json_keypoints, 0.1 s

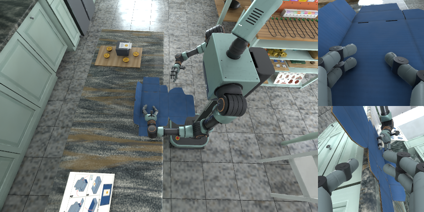R 266 -235 910, 26 96 -10, 36 0 93, 37, tips 0 -27 145, 12 26 147, -12 26 146. L 461 43 899, 13 -94 -32, -98 -8 -16, 42, tips 0 30 146, 12 -29 146, -12 -30 147. Base. Camera 411 538 1910, -2 -45 -89, -100 -2 3
{"right": {"points": [235.1, -350.8, 922.3, 255.5, -235.4, 884.2, 276.1, -235.5, 936.8], "thumb": [0.0, -27.4, 145.4], "index": [11.5, 26.2, 146.5], "middle": [-11.5, 26.2, 146.5]}, "left": {"points": [445.1, 155.9, 937.0, 430.4, 40.7, 893.5, 491.8, 46.0, 903.6], "thumb": [0.0, 30.0, 145.6], "index": [11.5, -29.0, 146.3], "middle": [-11.5, -30.0, 146.8]}, "base": [0.0, 0.0, 0.000]}

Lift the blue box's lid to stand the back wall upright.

{"right": {"points": [219.3, -344.9, 904.1, 245.6, -229.8, 868.6, 257.6, -229.4, 924.3], "thumb": [0.0, -27.0, 145.6], "index": [11.5, 26.6, 146.6], "middle": [-11.5, 26.8, 146.8]}, "left": {"points": [444.0, 155.6, 924.7, 426.9, 41.4, 878.5, 491.0, 46.6, 887.8], "thumb": [0.0, 34.0, 145.6], "index": [11.5, -29.2, 146.1], "middle": [-11.5, -28.2, 147.6]}, "base": [0.0, -0.1, 0.000]}
